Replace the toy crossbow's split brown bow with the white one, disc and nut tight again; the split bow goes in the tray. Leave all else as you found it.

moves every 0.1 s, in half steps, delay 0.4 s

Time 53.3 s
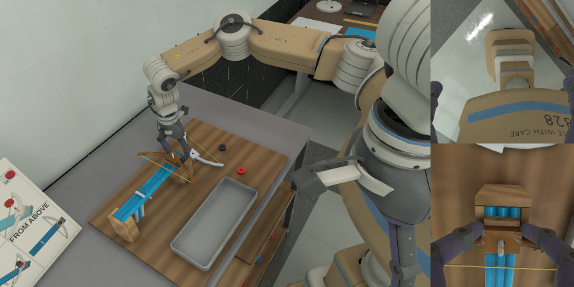C545 R460679419500600500583500445038t500472646i500527646e509588431 L534582294500600500474500596126t500575646i500426647e590522264

R504464498t500512497i500484495
R504466498i500483495
R504474500
R504484498
hold
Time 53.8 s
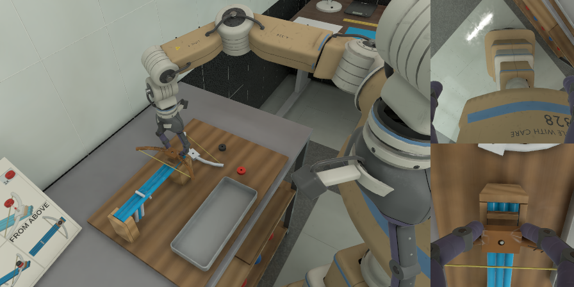C545 R460672420500600500583500445039t500472646i500527646e510584431 L534582294500600500474500596126t500575646i500426647e590522264

hold
hold
R517488479500516500500e504488505
R533476457500536500500e509480511
R551466432500558500500e510470509
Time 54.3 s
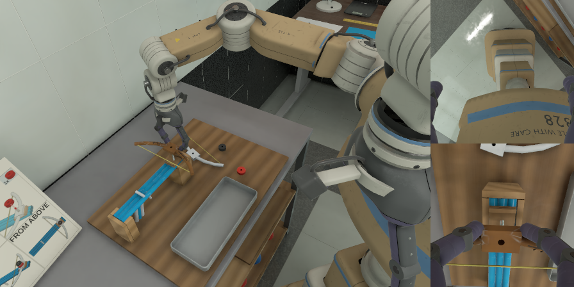C545 R460668420500600500583500445039t500472646i500527646e510582431 L534582294500600500474500596126t500575646i500426647e590522264

R563462415500574500500e510462502
R570474406500582500500e503468492
R573494404499586498500t500511497i500484495e493488484
R571524405499584498500
R565550410497578499500
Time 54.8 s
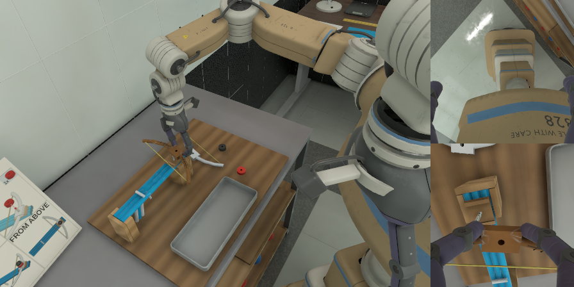C545 R469662407499600500556500417039t500472646i500527646e512576434 L534582294500600500474500596126t500575646i500426647e589521263

R560570419497572499500
R553580428497564499500
R552586431497560499500t500512497i500483495
R547580438498554501500
R539564450498542501500
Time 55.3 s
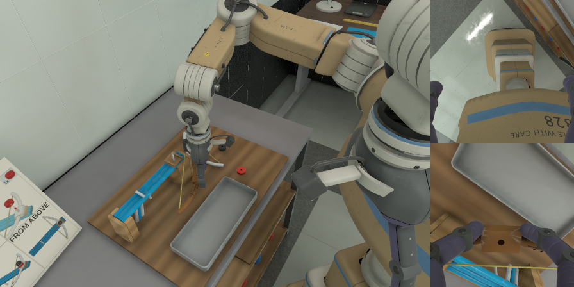C545 R486671384499600501488501401039t500472646i500527646e508580427 L534582294500600500474500596126t500575646i500426647e589521264

R528544465498530501500
R516522482498518501500
R506504493500506500500
hold
hold
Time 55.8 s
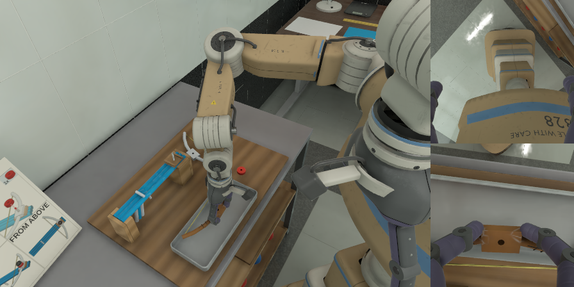C545 R496690369500600500447500415038t500472646i500527646e502594415 L534582294500600500474500596126t500575646i500426647e589521264

hold
hold
R503526503500498500500
R505554506500496500500
R504556505
R503538501
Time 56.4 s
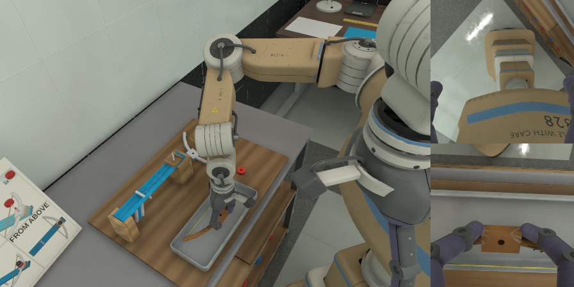C545 R497691369500600500444500417038t500472646i500527646e502595414 L534582294500600500474500596126t500575646i500426647e589521264

R502518499
hold
hold
hold
Rt500506499i500492498
